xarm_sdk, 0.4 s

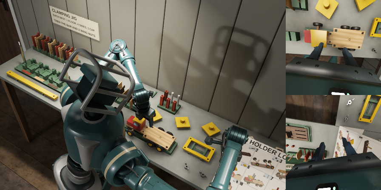R 389 -400 1043, 1 0 -100, 69 72 1, 56. L 315 37 946, 20 5 -98, 28 -96 1, 63. Base. Camera -234 -693 1983, 42 59 -68, 83 -55 4
right.set_servo_cartesian([389.1, -400.0, 1043.2, 179.5, 0.3, 136.2])
right.set_gripper_position(436)
left.set_servo_cartesian([314.7, 37.3, 946.3, 179.7, -11.9, 16.5])
left.set_gripper_position(489)
base.move(0.0, 0.0, 0.0)

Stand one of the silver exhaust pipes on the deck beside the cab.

right.set_servo_cartesian([388.5, -400.7, 1043.1, 179.5, 0.2, 136.1])
left.set_servo_cartesian([324.1, 40.9, 950.5, 180.2, -12.1, 13.4])
left.set_gripper_position(180)
base.move(0.1, 0.1, 0.0)
